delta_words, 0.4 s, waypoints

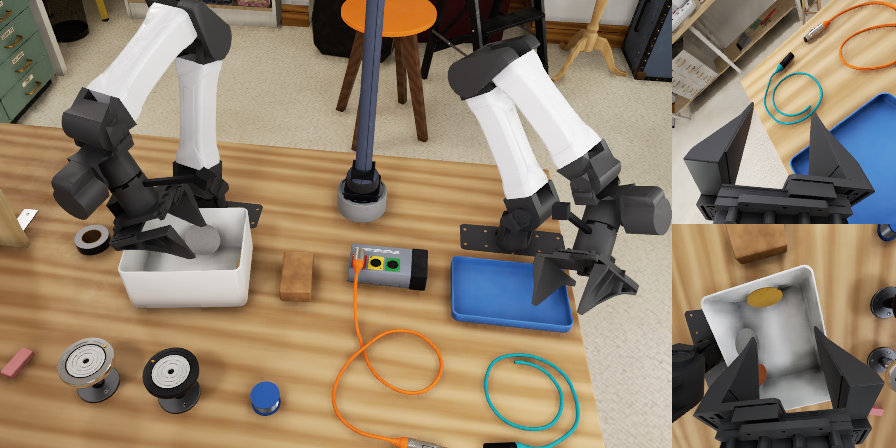R -230 688 655, 35 93 -7, -6 -6 -100, 75. L 341 699 531, -37 49 -79, -57 55 61, 75. Camera 811, 0 71 71, 100 0 0

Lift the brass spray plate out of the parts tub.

R right 11 down 26 away 17 tipaway 2 ccw 5
